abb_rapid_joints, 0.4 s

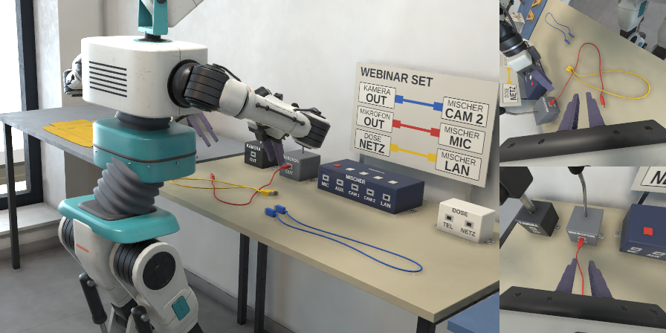R joints 66 20 -78 98 -140 77 74, 558 -1 91, 52 18 -83, 8 -98 -16, 29. L joints 40 67 -44 114 -80 63 -97, 436 181 133, 16 -65 -74, -72 44 -54, 18. Torso joints 354. Base. Camera -942 -1388 641, 68 68 -27, 72 -70 4
T_ROB_R: MoveAbsJ [65.8,20.2,-77.6,98.1,-139.8,77.1,73.6], vmax, fine, tool0;
T_ROB_R: g_MoveTo 28.8;
T_ROB_L: MoveAbsJ [39.8,66.6,-44.1,113.5,-79.5,62.6,-97.0], vmax, fine, tool0;
T_ROB_L: g_MoveTo 17.7;
Set_torso [353.6];
Set_base [0.0,0.0,0.0];

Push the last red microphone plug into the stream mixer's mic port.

T_ROB_R: MoveAbsJ [59.3,39.5,-71.3,113.2,-126.2,63.1,62.4], vmax, fine, tool0;
T_ROB_L: MoveAbsJ [41.5,66.7,-47.5,119.4,-91.7,62.9,-71.0], vmax, fine, tool0;
Set_base [0.2,0.0,0.0];
